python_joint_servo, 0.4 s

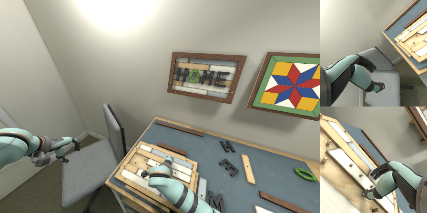R joints 28 5 -46 101 17 -126 113, 444 -41 34, 14 -10 -99, 91 -39 17, 43, tips 13 9 105, 18 65 106, 3 65 105. L joints 5 72 10 126 91 -89 50, 410 369 206, 0 0 -100, -98 17 0, 42, tips 13 -12 105, 18 -67 105, 4 -67 105. Torso joints 273. Base. Head 0 27. Camera 135 2 621, 84 0 -54, 0 -100 0
right.servo_j([0.487, 0.085, -0.807, 1.768, 0.302, -2.192, 1.967])
right.gripper.move(0.043)
right.move_thumb(0.013, 0.009, 0.105)
right.move_index(0.018, 0.065, 0.106)
right.move_middle(0.003, 0.065, 0.105)
left.servo_j([0.086, 1.252, 0.181, 2.206, 1.593, -1.549, 0.875])
left.gripper.move(0.042)
left.move_thumb(0.013, -0.012, 0.105)
left.move_index(0.018, -0.067, 0.105)
left.move_middle(0.004, -0.067, 0.105)
torso.move(0.273)
base.move(0.000, 0.000, 0.000)
head.move(-0.001, 0.475)

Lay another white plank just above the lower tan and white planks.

right.servo_j([0.499, 0.094, -0.802, 1.758, 0.300, -2.174, 1.962])
right.gripper.move(0.042)
right.move_thumb(0.013, 0.012, 0.105)
right.move_index(0.018, 0.066, 0.106)
right.move_middle(0.003, 0.067, 0.105)
left.servo_j([0.088, 1.252, 0.178, 2.205, 1.593, -1.549, 0.876])
left.move_middle(0.004, -0.066, 0.105)
head.move(-0.001, 0.476)
